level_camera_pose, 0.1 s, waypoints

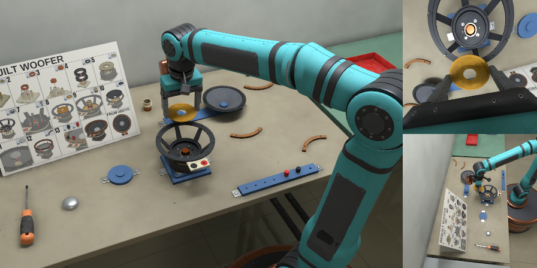R -37 760 970, 0 100 0, -92 0 -38, 87. Camera 901, 2 66 75, 100 -3 0
R491690492500600500408500462087

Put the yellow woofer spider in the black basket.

R492690482501600499408500462077
